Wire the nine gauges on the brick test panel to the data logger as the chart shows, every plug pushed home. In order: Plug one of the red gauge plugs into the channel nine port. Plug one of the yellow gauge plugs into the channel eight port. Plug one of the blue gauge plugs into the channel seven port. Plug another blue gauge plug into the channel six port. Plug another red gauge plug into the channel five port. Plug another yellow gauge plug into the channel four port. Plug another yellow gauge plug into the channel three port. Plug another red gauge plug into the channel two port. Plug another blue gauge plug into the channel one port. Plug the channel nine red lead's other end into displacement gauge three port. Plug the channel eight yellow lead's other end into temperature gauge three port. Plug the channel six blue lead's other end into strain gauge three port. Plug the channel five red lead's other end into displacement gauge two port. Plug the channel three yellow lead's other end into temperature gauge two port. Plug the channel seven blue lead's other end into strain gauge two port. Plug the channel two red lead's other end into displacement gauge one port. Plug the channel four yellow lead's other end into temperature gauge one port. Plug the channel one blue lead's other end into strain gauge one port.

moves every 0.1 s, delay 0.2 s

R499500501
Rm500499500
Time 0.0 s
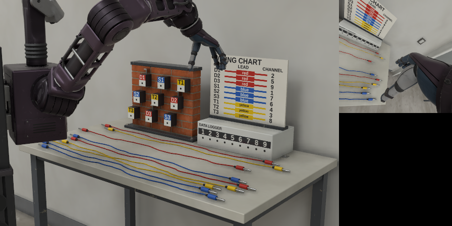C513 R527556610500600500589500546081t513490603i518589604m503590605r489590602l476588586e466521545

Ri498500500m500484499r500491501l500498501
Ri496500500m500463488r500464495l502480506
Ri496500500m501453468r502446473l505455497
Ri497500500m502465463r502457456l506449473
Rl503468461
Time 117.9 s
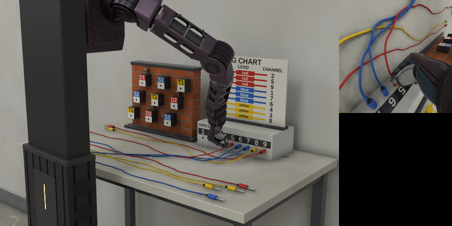C513 R553641698568569526431546556000t512532604i515541605m506537553r491536547l482535543e538552630

R497500497t502507497i501497498m500500504r500500502l500500501
R496500496t501495499i499510500m500499508r500499503l500499503
Rt501491500i498515500m500500507r500499505l501498504
Rt502490500i498514500m500500505l500499503
Rt501494501
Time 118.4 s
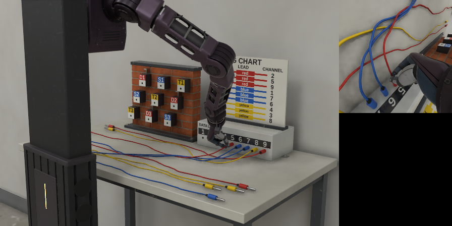C513 R553641697568568527431546556000t511531604i514544605m506537557r491535549l482535544e538553627

Rt500498500i500503500r500500502l500500501
Ri500499500l500500501
Rr500500502l500500501
R498498500l500500501
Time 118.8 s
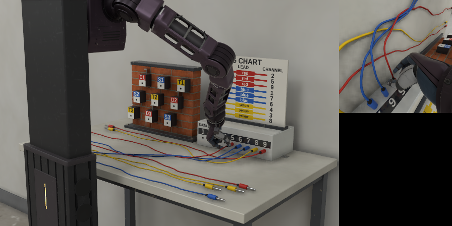C513 R552641696568568527432546556012t513522604i513557605m506537562r491535553l481534547e537553626

R495495499
R491492498r500499501l501500501
R488490497
R486488493
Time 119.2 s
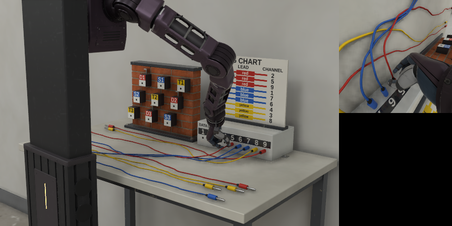C513 R552640696568568527432546556011t513522604i513556605m506537562r491535555l481534549e538553625

R483486487l500499500
R480485478502505500500
R478484468505514501500l500499501
R478484458507522501500
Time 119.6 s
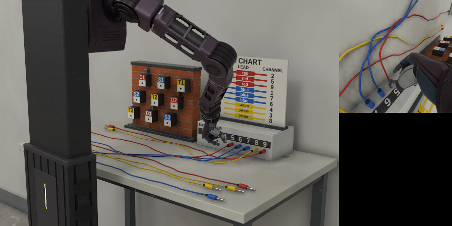C513 R547636693568568527431546556011t513522604i513556605m506537562r491534555l482534549e538551620

R480485452509525500500
R483487447509526499500e477497450
R485489445509526500500e479492454
R487492445509526500500e481489459
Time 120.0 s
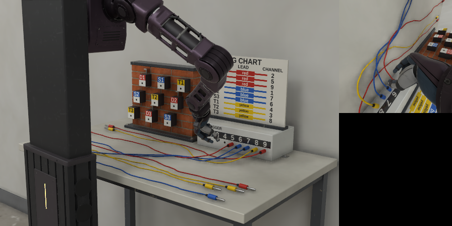C513 R539630678572567516446540574011t513522604i513556605m506537562r491534555l482533550e532553602

R488494444509526500500e480488463
R489496444509526500500e483486469
R489498444509526500500e486485474
R490501443509526500500
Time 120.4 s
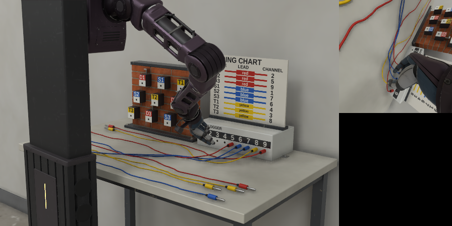C513 R535627656574567498475530592011t513522604i513556605m506537562r491534555l482533550e525549585

R491503443509526500500
R493507445508526500500
R494510448508526500500
R495514456508526500500
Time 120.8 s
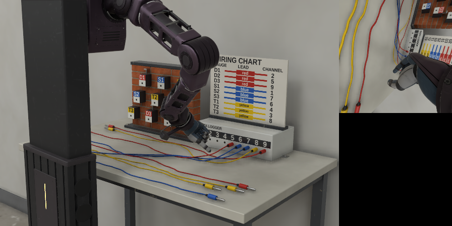C513 R531627634570569482507518598011t513522604i513556605m506537562r491534555l482533550e520543576

R496517466509526501500
R498518478509526501500
R500517489508526501500
R500512496506521500500
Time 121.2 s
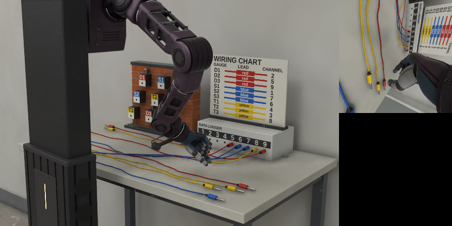C513 R530632615561573468540507591011t513522604i513556605m506537562r491534555l482533550e515544572

R500506500503512500500
hold
hold
hold
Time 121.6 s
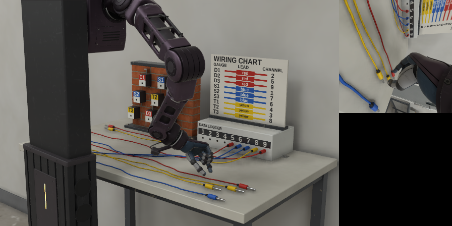C513 R530637612550577459563500577011t513522604i513556605m506537562r491534555l482533550e511550573

hold
hold
R500500502
R501500502
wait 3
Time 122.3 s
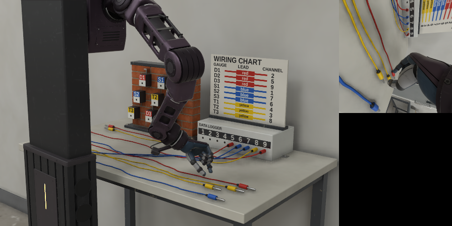C513 R530637612549577459564500577011t513522604i513556605m506537562r491534555l482533550e511550573

R502508499
R504517497
R504521497
R503520498
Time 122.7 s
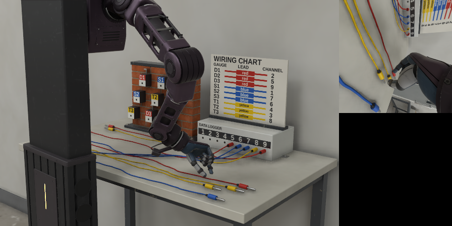C513 R530639612550577459564500577011t513522604i513556605m506537562r491534555l482533550e511550573

R502517499
R501513500
R500507501
R499503501
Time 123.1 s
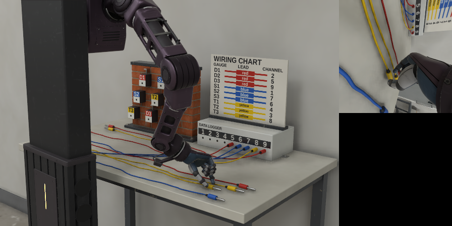C513 R532646610550576459564500577011t513522604i513556605m506537562r491534555l482533550e508555575

hold
Rt500504500i500497500
hold
Ri500496500
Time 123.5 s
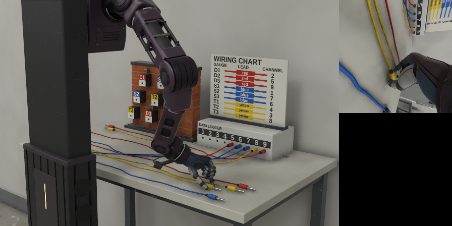C513 R532648610550577459564500577011t513523604i513556605m506537562r491534555l482533550e507556576

Rt500503500i500496500
Rt500503500i500496500
Rt500503500i501496500
Rt500501499i500498499
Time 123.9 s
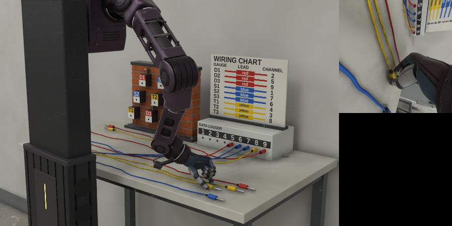C513 R532648610550577459564500577005t513527604i513552605m506537562r491534555l482533550e507556576

Rt500506498i501493498m500500499r500500499l501500499
Rt501512496i502489496m500500497r500500497l501500498
Ri502488496
Rt502513496m500500497l501500498
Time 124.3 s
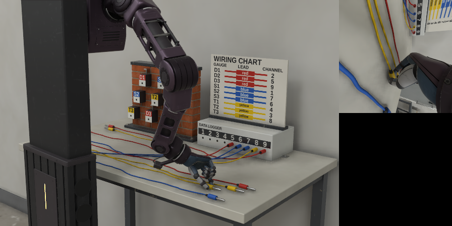C513 R532648610550577459564500577003t513527604i513550605m506537561r491534555l482533550e507556576

Rm500500497r500500498l501500498
Rr500500498
Rm500500497r500500498l500500498
hold
Rm500500498r500500498l500500498
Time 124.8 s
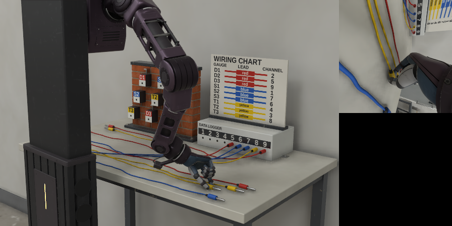C513 R532648610550577459564500577002t513528604i513550605m506537556r492533551l483533546e507556576

R500496502i502488496m500500498r500500498
R500491503
R500484507499495500500
R499478514497487500500i502488495m500501499r500501499l500501499
R499475525494480500500
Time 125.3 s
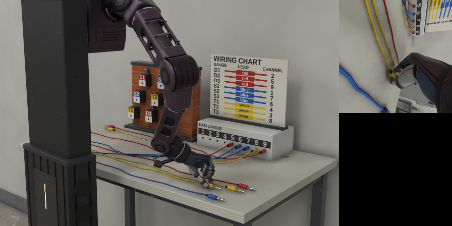C513 R532646611550577459564500577002t513528604i513550605m506537554r492533549l482533545e508555575

R500476539493477499500
R501480550493477499500
R502486556493477500500t501513496r500501499l500501499
R503491558493477500500
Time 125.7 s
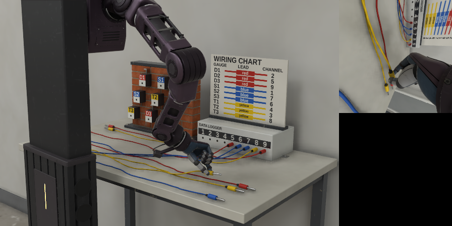C513 R532638619558574466545505589003t513528604i513549605m506538553r492534548l482534544e513550574

R504495559493476500500
R504497559493476500500
R504499559493476500500
R505502559493477500500r500501499e516513531
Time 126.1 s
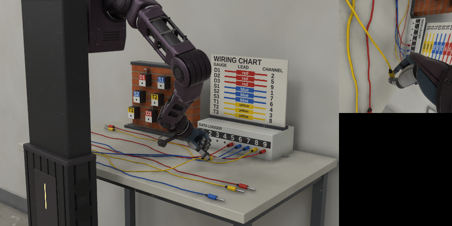C513 R533633641567571478517514598003t513528604i513549605m506538553r492535547l482535543e516554580

R507504558493477500500e517512535
R508505558493477500500e518509538
R509506557493476500500e518507541
R510508556493476500500e520504544
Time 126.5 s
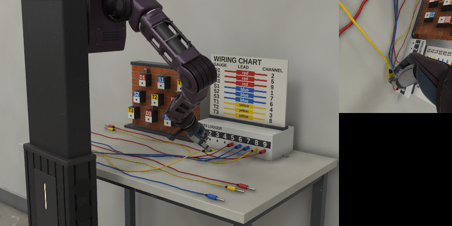C513 R534634664572569493486523596003t513528604i513549605m506538553r492536547l482535543e521559592

R512509552493477500500e520500545
R513509546493477500500e521494544
R513509537493477500500e521488542
R512508528493476500500
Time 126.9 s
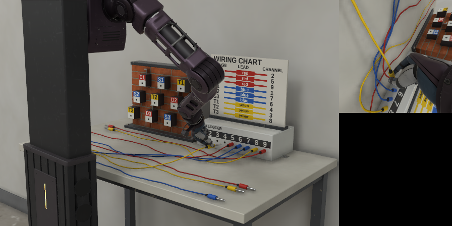C513 R538637686572569510458533585003t513528604i513549605m506538553r492536547l482535543e528561609

R510506518493477501500
R508503511495481501500
R504501504497490500500
hold
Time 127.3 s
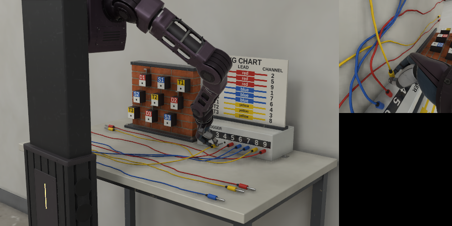C513 R542640698567570525435540564003t513528604i513549605m506538553r492536547l482535543e535556624

hold
hold
hold
R498500500
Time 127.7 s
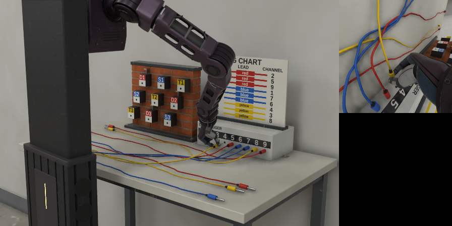C513 R544641699565570529429541557003t513528604i513549605m506538553r492536547l482535543e537553628

hold
R498500499
hold
R498499500
hold
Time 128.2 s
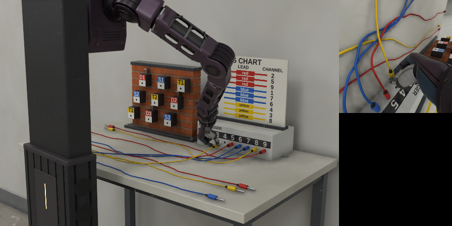C513 R543641699565571529429541557003t513528604i513549605m506538553r492536547l482535543e537553628

R499499501
R501499502
R502499504501500500500
R503499505
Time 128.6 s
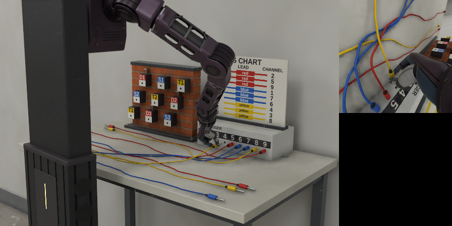C513 R543641699565570529429541557003t513528604i513549605m506538553r492536547l482535543e537553628

R503499505501501499500
R503499505
R503499505
R503499506
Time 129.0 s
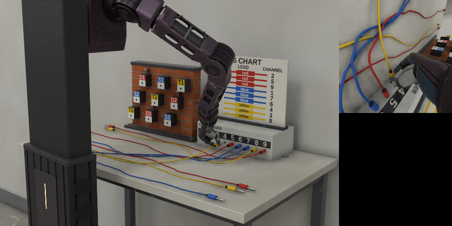C513 R544641701565570529430541558003t513528604i513549605m506538553r492536547l482535543e537553629

R503499506
R503499505
R502499503
hold
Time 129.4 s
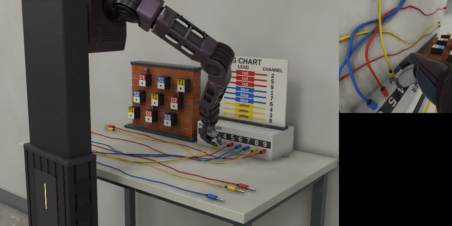C513 R546640703565570529430541558003t513528604i513549605m506538553r492536547l482535543e537553631

hold
R502500502t501516494i503486495
R504500504t502524490i504478490
R505500506t502525489i504477489
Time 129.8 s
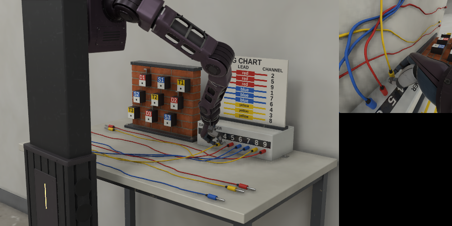C513 R546640704565570529430541558003t513528604i513549605m506538553r492536547l482535543e538553632

R504499506i504476488
R505499507t503524489i504476488
R506499508
hold
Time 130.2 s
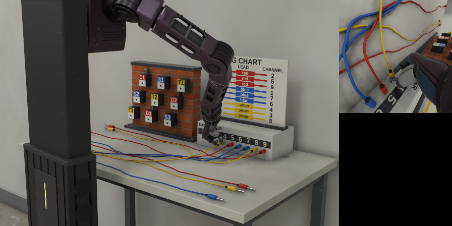C513 R548640705565570529430541558002t513529604i513549605m506538553r492536547l482535543e538552634

hold
hold
R500500500t500513495i502487495
R498500499t501500500i500499500
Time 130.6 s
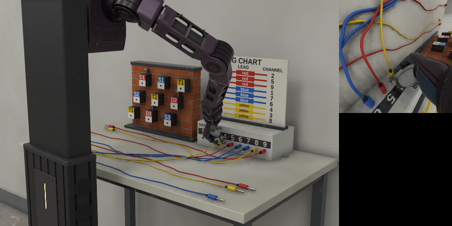C513 R549640706565570529430541558001t514529604i513549605m506538553r492536547l482535543e538552635

R498500499t500498500i500502500
Rt501497500i500504500
Rt500498500
R498500499
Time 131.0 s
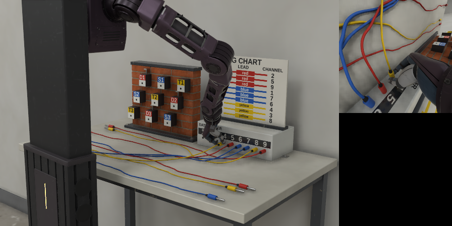C513 R548641706565570529430541558005t514527604i513551605m506538553r492536547l482535543e538552635

R494500495500499500500t500498500m500499502r500500501l500500501
R491500491t499498500m500500505r500499503l500499502
R489500489m499500505r500498506l501498505
R490500489m500498504
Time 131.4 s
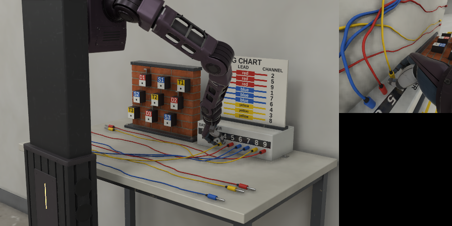C513 R547641705565570530430541558008t514525604i513554605m506537554r492536547l482535543e538552634

R493500493i499501500m500499504l500500503
R496500497m500499503r500500502l500500501
Rr500500502l500500501
Rt500504500i501496500m499501502r500500503l500500502
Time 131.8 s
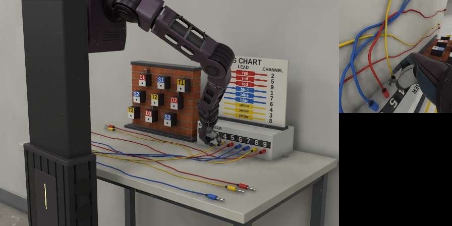C513 R545641701565570530429541558009t513524604i513555605m506536560r492534553l482533548e537553629

hold
Ri501495500
Rt499504500i500496500
Ri500496500
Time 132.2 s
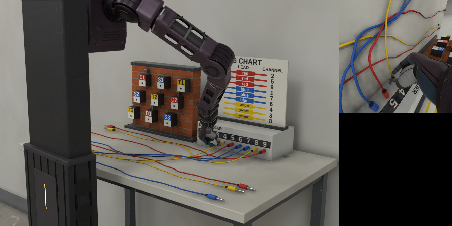C513 R544641701565570530429541558005t513527604i513552605m505537562r492534556l482533550e537553629

Rt500503500i500496500
Rt500504500i500495500
Rt500504500i500495500
Rt501503499i501496498r500500499
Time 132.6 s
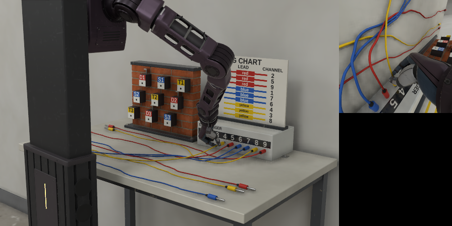C513 R544641701565570530429541558000t512530604i513547606m505537562r492534556l482533550e537553629

Rt501512496i502487495m501500498r500500498l501500499
Rt502520492i504480491m501500497r500500497l501500498
Rt502521492i504479491
Rm500500497r500500497l500500498
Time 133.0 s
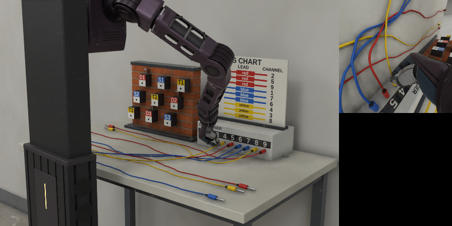C513 R544641701565570530429541558000t513531604i514545605m505537561r492534555l482533549e537553629

Rl500500498
Rm500500497r500500498
Rt502521491r500500498l500500498
R500500501
R502500503m500500498r500500498l500501498
R505500506
R507499508
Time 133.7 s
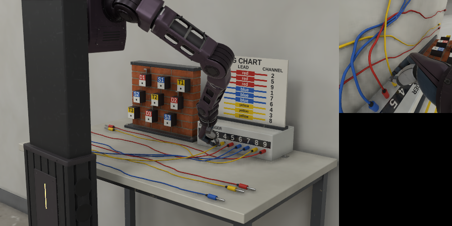C513 R544641701565570530429541558000t513532605i514545606m506537556r492534550l482533545e537553629

R509499509m500500498r499501499l500501499
R510500511
R512500513
R513500514
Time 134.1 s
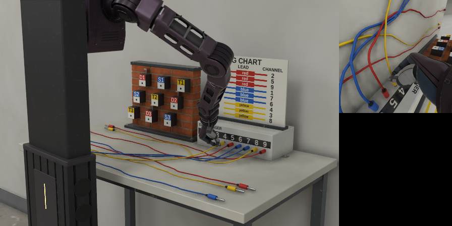C513 R545641702565570530429541558000t514532605i514545606m506537554r492534549l482534544e537553631

R514500514i504479490m500501499r500501499l500500499
R513501512
hold
hold
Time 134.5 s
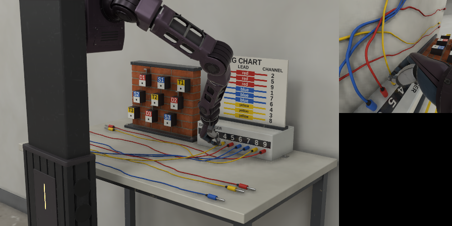C513 R546641703564571529429541558000t517531605i514545606m506537553r491535548l482535543e538552633

hold
hold
hold
R508500507
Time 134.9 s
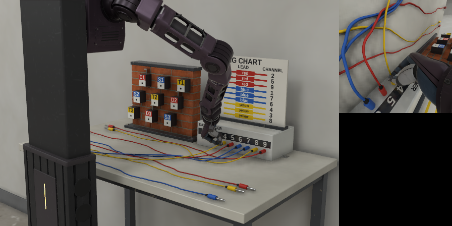C513 R547641705565570530429541557000t516531605i514544605m506538552r491535547l482535543e538552635

R508499509
hold
hold
hold
R503500503t498519492i503483492m500500501r500501500l500500501
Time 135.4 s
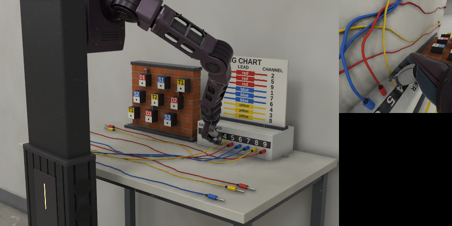C513 R547640705565570530429541558000t516531605i514544605m506538552r491535547l482535543e538552635

R498500499t497509497i501494497m500499504r500500501l501499503
R497500498t497496499i499507499m500499506r500499504l501498506
Rt497492500i498511500m500498507r500498507l500499504
Rt498491500i499512500r500499506
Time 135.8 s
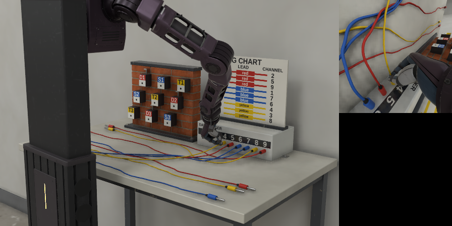C513 R547640705565570530429541558000t515531605i514545605m506537555r492535548l482534544e538552634

Ri499508500m500499503l500500501
Rt500498500i500502500m500500502r500500502l500500501
hold
Rl501500501
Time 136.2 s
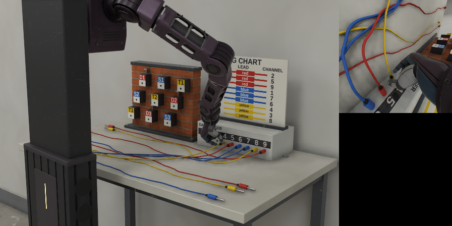C513 R546640705565570530429541558011t512522605i513557605m506536561r492534555l482533548e538552633

hold
R498499500
R496497499l500500501
R494494498
R491490496
R488488494
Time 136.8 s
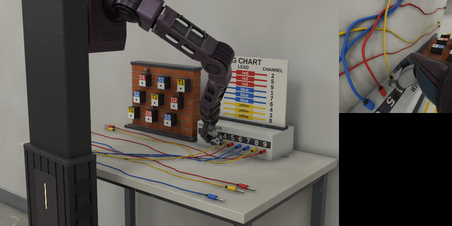C513 R546640704565570530429541558011t513523605i513556605m506536562r492534556l482533549e538552632

R485486489
R484485482500502500500
R485485471503510500500
R487484459506518500500
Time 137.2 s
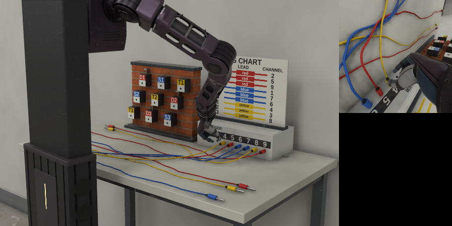C513 R542636702565570530429541558011t513523605i513556605m506536562r492534556l482533550e539551628

R492485447507524500500
R495486438508526500500
R498489434508527500500
R501491432508526500500e482483447
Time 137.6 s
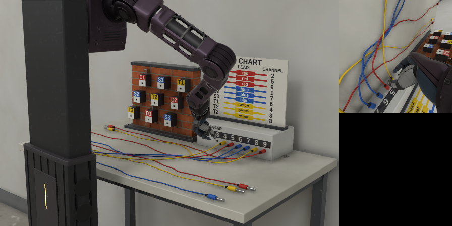C513 R538630687569569521442537572011t513523605i513556605m506536562r492534556l482533550e535552609

R503494433508526500500e485479455
R505496432508526500500
R506499432508527500500
R507501432508526500500
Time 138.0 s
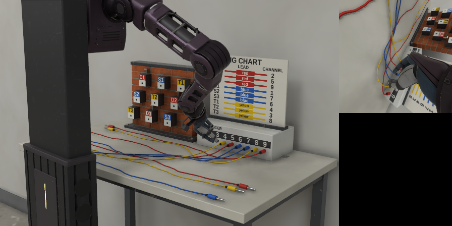C513 R539626661573568503470528591011t513523605i513556605m506536562r492534556l482533550e529547589

R508504432508526500500
R509506434507526500500
R509509441507526500500
R508512449508526500500
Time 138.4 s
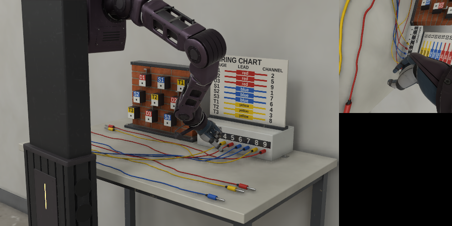C513 R542627634570570486503517598011t513523605i513556605m506536562r492534556l482533550e525538578

R507516460508527500500
R505518471507527500500
R503517483507526501500
R502515493507524501500
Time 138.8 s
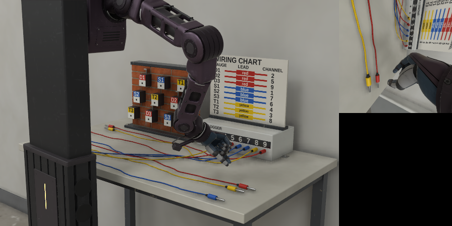C513 R546631613562573470537507593011t513523605i513556605m506536562r492534556l482533550e522537574

R501509499505517500500
R500504501
hold
hold
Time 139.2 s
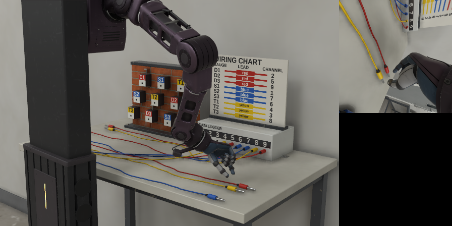C513 R547637608550577460563500578011t513523605i513556605m506536562r492534556l482533550e519544575

hold
hold
R501499502
hold
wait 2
